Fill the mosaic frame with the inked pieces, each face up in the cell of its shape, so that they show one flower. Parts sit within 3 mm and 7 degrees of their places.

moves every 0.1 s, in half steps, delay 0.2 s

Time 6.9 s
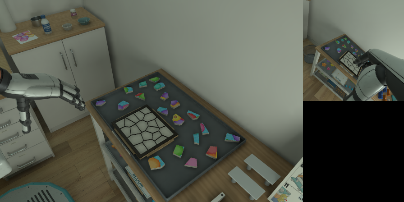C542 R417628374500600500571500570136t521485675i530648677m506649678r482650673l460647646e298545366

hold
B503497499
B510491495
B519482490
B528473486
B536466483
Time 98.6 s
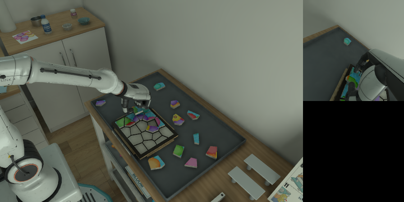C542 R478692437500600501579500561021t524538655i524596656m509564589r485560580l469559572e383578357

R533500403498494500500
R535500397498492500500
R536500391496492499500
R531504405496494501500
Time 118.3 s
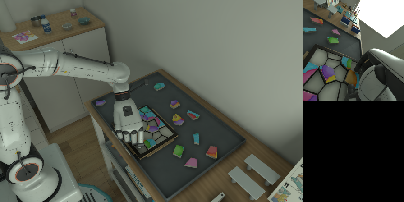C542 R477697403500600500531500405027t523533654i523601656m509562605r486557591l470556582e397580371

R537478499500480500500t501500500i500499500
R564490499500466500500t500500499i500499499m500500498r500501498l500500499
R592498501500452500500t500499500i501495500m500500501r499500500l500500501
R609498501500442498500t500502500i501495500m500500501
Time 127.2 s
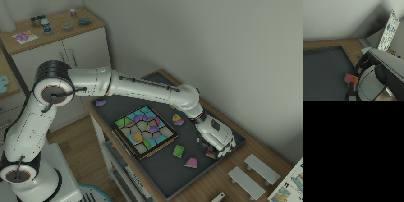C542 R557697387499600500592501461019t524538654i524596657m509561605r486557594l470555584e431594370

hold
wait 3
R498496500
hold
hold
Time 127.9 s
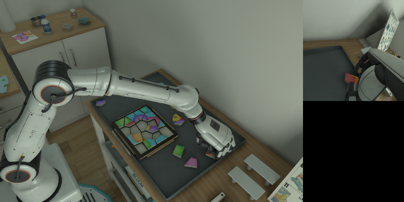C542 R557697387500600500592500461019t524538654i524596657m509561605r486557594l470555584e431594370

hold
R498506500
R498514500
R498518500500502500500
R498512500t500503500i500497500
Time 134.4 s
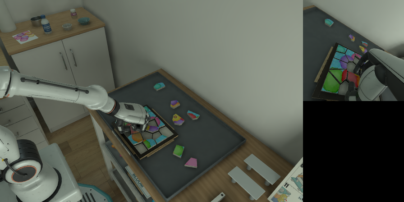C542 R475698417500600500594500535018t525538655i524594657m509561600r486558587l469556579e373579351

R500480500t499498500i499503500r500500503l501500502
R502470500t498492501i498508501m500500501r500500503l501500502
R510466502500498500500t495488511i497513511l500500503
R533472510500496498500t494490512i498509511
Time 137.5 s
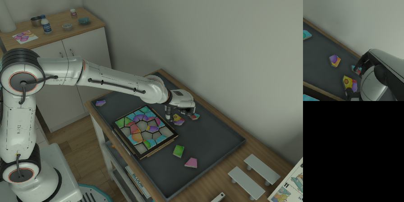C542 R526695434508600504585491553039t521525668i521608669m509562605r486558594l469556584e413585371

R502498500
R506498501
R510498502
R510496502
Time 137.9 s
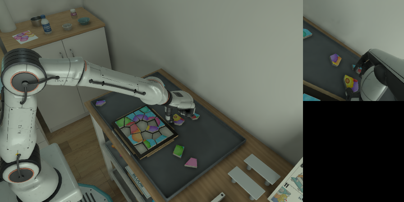C542 R527696435508600504585491553039t521525668i521608669m509562605r486558594l469556584e414585371

R504492501
R498490500t500502496i500497495
R497492497500500502500t501505491i501495491
R495500495497500503500t501505491i501495491
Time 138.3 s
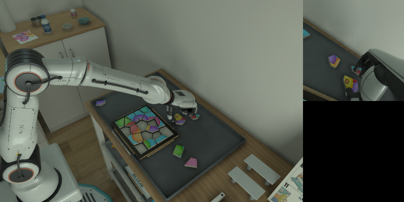C542 R528696435508600504585491553039t521525668i521608669m509562605r486558594l469556584e415585372

R492506492496500507500t502504492i502496493
R488506489494500509500t501504495i501497496
R490504489494500509500t500500502i500499500r500500499
R494502492t500503501i500497499m500500497r500500497l501500498
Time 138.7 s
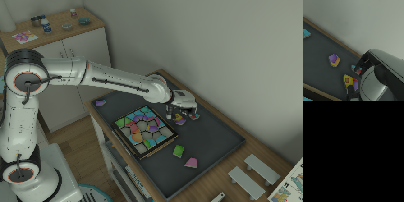C542 R526696434503600501585497553028t523532655i524600656m509562605r486558594l469556584e415586372

Rt500501500i500499500m500500501r500499500l501499500
R497498497t500502498i500497499m499500500r500499500l501500500
Rt501500498i500501500m500500502r500500501l500500501
hold
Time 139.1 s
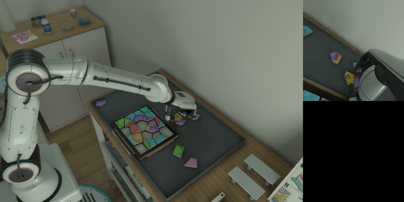C542 R525697433500600500585500553025t523534656i524598656m509562605r486557593l470555584e416586372

hold
R500506500
R500512498500500502500
R499514498
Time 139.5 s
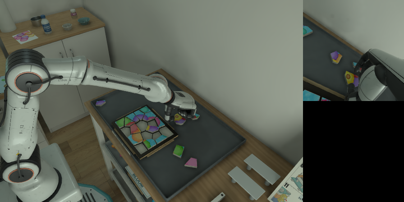C542 R525698433500600500585500553026t524534655i524599656m509562606r486557594l470556584e416586372

R499512498t500504500i500497500
R498508500t500506500i500495500
R498504500
Rt500501499i500499499m500500499
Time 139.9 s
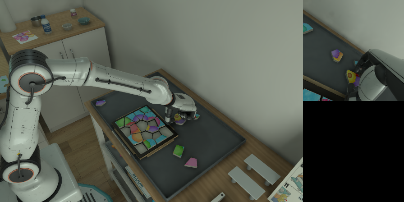C542 R526700433500600500585501553021t524537655i524597657m509562606r486557594l470556584e417587373

Rt500503498i500497498m500500496r500500497l501500498
Rt500505498i501495498m500499495r500500496l501501496
Rm500500495r500500496
Rt501506498i501494498m500500495r500500496l501501496
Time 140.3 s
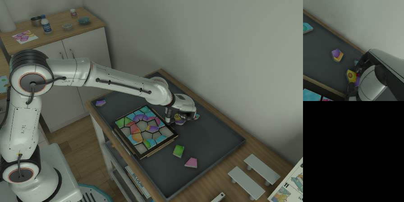C542 R525701433500600500585501553021t524537654i524597656m509561601r486557590l470556581e417587373

Rm500500496r500500496l501501497
Rm500500496r500501496l500501497
R499496498m500500496r500501496l500501497
R499492498m500500496r500501496l500501497
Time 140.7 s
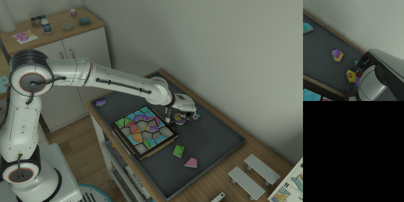C542 R525701433500600500585501553021t524537654i524597656m509561596r486557586l470558578e417587373

R500486500m500500496r499501496l500501497
R500480500
R498472500500502498500m500502498r499502498l500501498
R497466497500506500500
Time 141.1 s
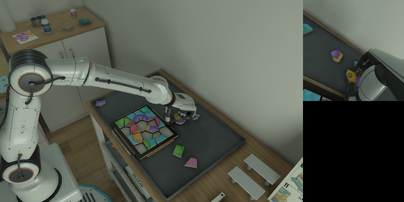C542 R526698433500600500585500552021t524537654i524597656m509562591r486558581l469559574e417586372

R490472498500516500500
R486482497500528500500m500501499r500502499
R482490496498534500500
R482494496498534500500
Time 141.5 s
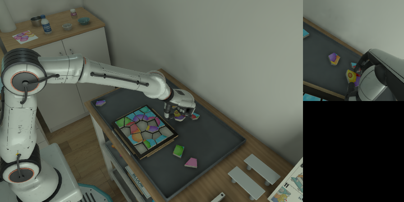C542 R524693432500600500591500542022t524537654i524597656m509564590r486560580l469560573e412584372

R482498496498538500500
R481498495498542500500
R481498493498544500500
R475498492498556500500
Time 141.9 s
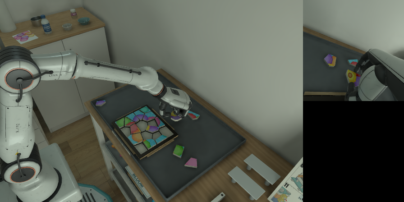C542 R520693432500600500599500515022t524537654i524597656m509564589r486561580l469560572e408583373

R469500493498570500500
R463500493498580500500
R461500491498586501500
R462500489498588501500
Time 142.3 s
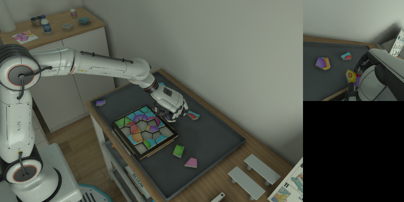C542 R514693430500600501594500466022t524537654i524597656m509564589r486561580l469560572e408584377

R461500491498586501500
R461500491497586503500
R459502490497588503500
R460502488499588504500
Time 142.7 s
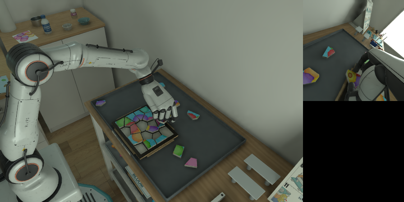C542 R505692428501600500545500411022t524537654i524597656m509564589r486561580l469560572e414589386

R460502488499586504500
R462502489499586504500
R462502489499586504500
R460502488501588504500
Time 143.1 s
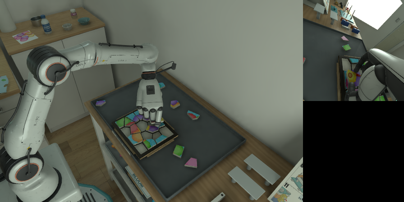C542 R497692426502600499482500402022t524537654i524597656m509564589r486561580l469560572e422596393

R460500488501590504500
R460500488501586502500
R462500489501584502500
R467502490501570502500
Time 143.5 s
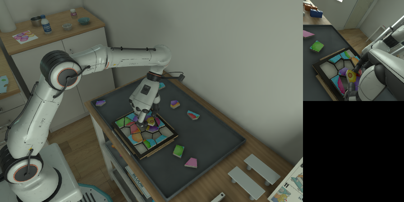C542 R488693424502600499426500433022t524537654i524597656m509564589r486561580l469560572e428599392

R475508492501554502500
R485510494503532503500
R493510496503514503500
R496506499
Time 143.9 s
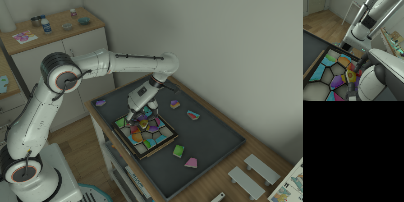C542 R484694422501600499408500461022t524537654i524597656m509564589r486561580l469560572e430598387

hold
hold
R499498498
R499502498
R500504498
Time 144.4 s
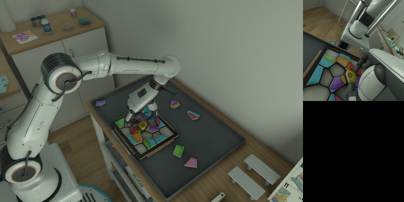C542 R484695423500600500407500462022t524537654i524597656m509564589r486561580l469560572e430598387

R500506498
R500506498
R499506498
Rt500505499i501496499
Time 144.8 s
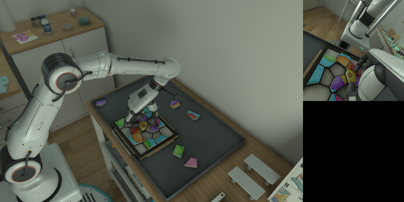C542 R484696422500600500407500462022t524537654i524597656m509564589r486561580l469560572e430598387

R499502498t500502500i500498500
Rt500499500i500501500
Rt500498500
hold
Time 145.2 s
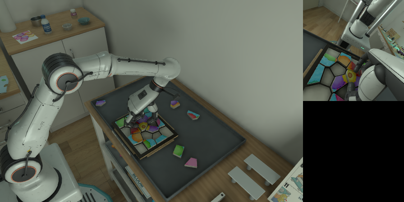C542 R484697422500600500407500462022t524537655i524597656m509564589r486561580l469560572e430598387

R498500500
hold
Ri500501500
hold
Ri499502501
hold
R500500498
hold
Rr501500500l499500500
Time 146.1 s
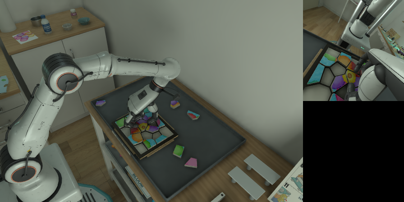C542 R484697422500600500407500462025t524535655i524598656m509564589r487561580l468560572e431598387

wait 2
R499494498r499500500l501500500
R499484498500498500500i500502501
R502476500500496500500i500501500m500499502r499499501l501499501
R508476508500490500500m500499507r500499502l500499502
R524484522498472500500i500499500m500499508r500497509l501498504
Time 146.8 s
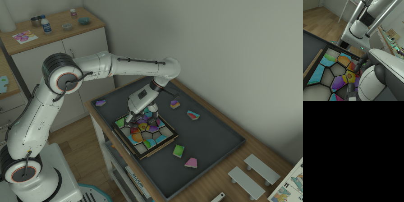C542 R484695422500600500408499461025t524535655i524599657m509564589r486561580l468560572e430598387

R538492538499454498500t499500500m500500509r500498506l502497508
R553498554497434497500m500500508l501499505
R565500563497422497500m500499507r500500503l500500502
R570500570497414495500l500500502
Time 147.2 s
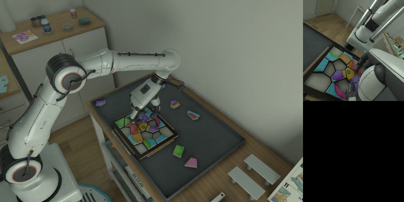C542 R490692428500600499420500439024t524535655i524599657m509563600r486558587l469556579e433604395

R570500568497414493500r500500503
R572498570499412494500r500500503l501500502
R572498569500414492500r500500503l501500502
R571498566502416492500
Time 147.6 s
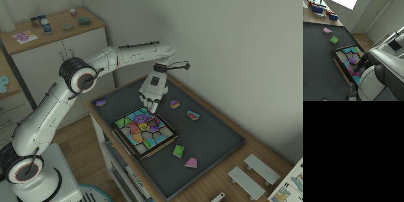C542 R507693444502600498479499402024t523535655i524598657m509562605r486558591l469556582e434615407

R563500562504424493500r500499502l500499502
R548506548504442493500
R533514533503460495500
R517514516503478495500l501500500
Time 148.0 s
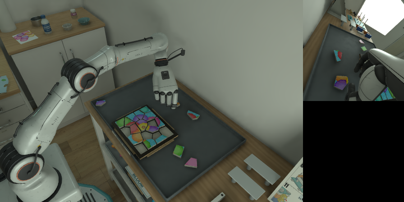C542 R520694456504600500529499404024t523535655i524598657m509562605r486557594l469556584e433617411

R507510504
R500504500
R500500498
hold
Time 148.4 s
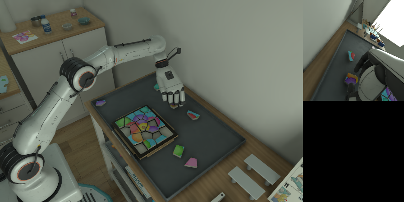C542 R523697460506600502542499409024t523535655i524598657m509562605r486557594l470555584e432616411

hold
hold
R500506498
R500512500
R499516498
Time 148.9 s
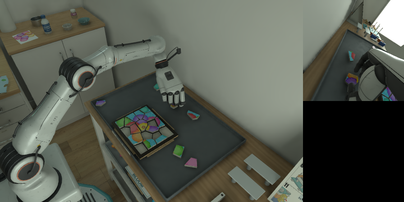C542 R523697460507600502542499409024t523535655i524598657m509562605r486557594l470555584e432616410

R499512498t500503500i500497500
R499508498t501505500i501495500
Rt500501500i500499500
Rt500502499i500498499m500500499r500500499l500500499
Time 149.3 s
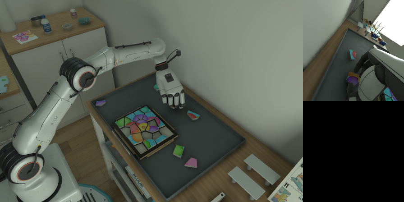C542 R523700460507600502542499409021t523537655i524597657m509562605r486557594l470555584e432616411

R500500498t500504498i500496498m500500496r500500496l500500496
Rt501506498i501494498m500500495l501500496
Rm500500495r500500496l501501496
Rm500500495r500500496l501501496
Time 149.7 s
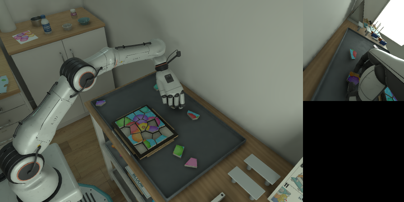C542 R523701460507600502542499409020t524538654i524596656m509562601r486557591l470555581e432616411

Rm500500496r500500496
Rm500500496r500501496l500501497
R499498498m500500496r500501496l500501497
R499494498m500500496r499501496l500501497
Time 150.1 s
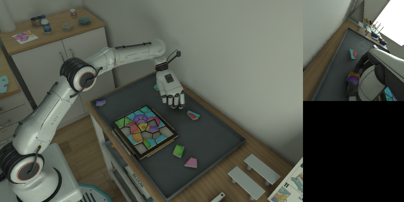C542 R523701460507600502542499409020t524538654i524596656m509562595r486557585l470557576e432616411

R499488498m500501496r499501496l500501497
R499480498
R499470498500502500500m500502498r500502498l500501498
R496466493500506500500
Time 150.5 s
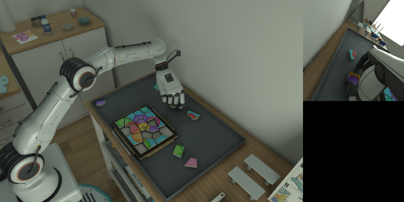C542 R523699460507600502542499409020t524538655i524595656m509563590r486558581l469558573e432616410

R487472478500520500500
R476482461500538500500t500506498r499502499
R464492442500558500500
R454498427500572502500
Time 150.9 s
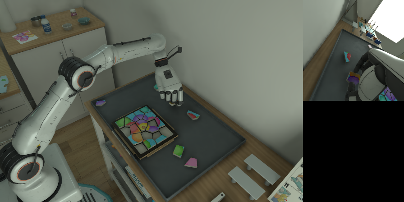C542 R520693456507600502527500404021t524538655i524595657m509564589r486560580l469559572e432615409

R448500418500580502500
R447500413500586502500
R445500413499588504500
R446500415499586504500
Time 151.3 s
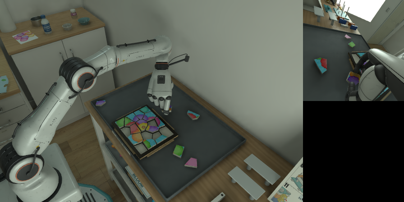C542 R510692439509600498470501405021t524538655i524596657m509564589r485561579l469559572e434612404

R445500413499586504500
R446500415499584504500
R448500416499582504500
R449500420501578504500
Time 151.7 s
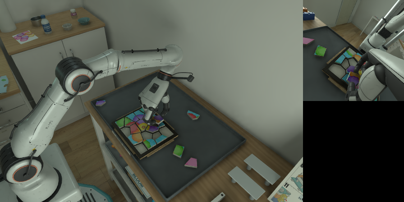C542 R497693419506600494415501448021t524538655i524596657m509564589r485561579l469559572e435604392

R459502439501560504500
R473508459501542504500
R485510478499522504500
R492508490500508502500
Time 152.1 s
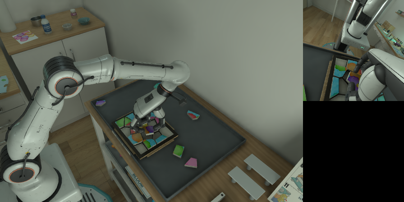C542 R490694408502600493401501484021t524538655i524596657m509564589r485561579l469559572e432597381

R497504497
hold
hold
R498502500
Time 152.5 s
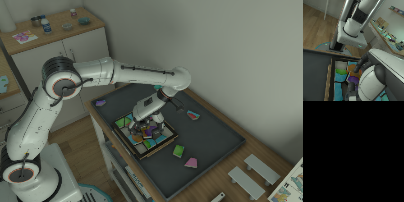C542 R489695407501600493401500487021t524538655i524596657m509564589r485561579l469559572e432597380

R498506500
R498508500
R499506498
R500504498
R500502498t500505499i501495499
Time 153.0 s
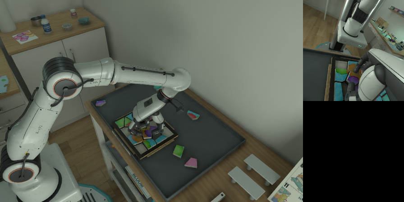C542 R489697407501600493401500487021t524538655i524596657m509564589r485561579l469559572e433597380

R498502500t500502500i500498500
Rt500499500i500501500
Rt500499500i500502500
hold
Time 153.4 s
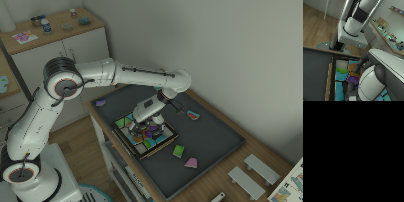C542 R489697407501600493401500487021t524537655i524595657m509564589r485561579l469559572e433597380

R499500498
hold
hold
R500492500i499502501
R500484500t500498500i499503501r501500500l499500500
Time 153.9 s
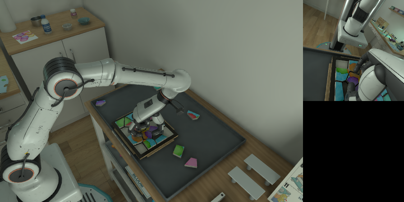C542 R489698407501600493401500487022t524537655i524596656m509564589r485561579l469559572e433598380

R499476504500496500500m500499504r501499502l499499502
R501476513500490500500m500498509r501495505l501497507
R505484538498476500500i500500499m500498511r500497508l501498505
R509492566498458500500m500500508l502499508
